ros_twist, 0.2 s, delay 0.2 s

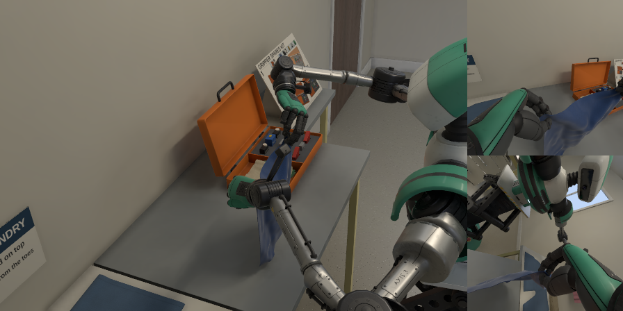R 474 -92 1112, 12 57 -82, -84 50 22, 0, tips 16 43 122, 23 55 124, 6 54 123, -10 43 56, -22 42 51. L 480 139 1078, 3 -66 -75, -99 6 -9, 0, tips 17 -43 122, 23 -56 124, 6 -54 124, -10 -43 56, -22 -42 51. Base. Camera 30 1117 1838, 39 -76 -51, -91 -42 -6

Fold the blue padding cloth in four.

right_twist: {linear: {x: 0.009, y: 0.001, z: -0.016}, angular: {x: 0.01, y: -0.01, z: -0.01}}
right_gripper: {position: 0.000}
right_thumb: {thumb_x: 0.000, thumb_y: 0.000, thumb_z: 0.000}
right_index: {index_x: 0.000, index_y: 0.000, index_z: 0.000}
right_middle: {middle_x: 0.000, middle_y: 0.000, middle_z: 0.000}
right_ring: {ring_x: 0.000, ring_y: 0.000, ring_z: 0.000}
right_little: {little_x: 0.000, little_y: 0.000, little_z: 0.000}
left_twist: {linear: {x: 0.000, y: 0.006, z: 0.029}, angular: {x: 0.17, y: -0.04, z: 0.11}}
left_gripper: {position: 0.000}
left_thumb: {thumb_x: 0.000, thumb_y: 0.000, thumb_z: 0.000}
left_index: {index_x: 0.000, index_y: 0.000, index_z: 0.000}
left_middle: {middle_x: 0.000, middle_y: 0.000, middle_z: 0.000}
left_ring: {ring_x: 0.000, ring_y: 0.000, ring_z: 0.000}
left_little: {little_x: 0.000, little_y: 0.000, little_z: 0.000}
cmd_vel: {linear: {x: 0.000, y: 0.000}, angular: {z: 0.00}}
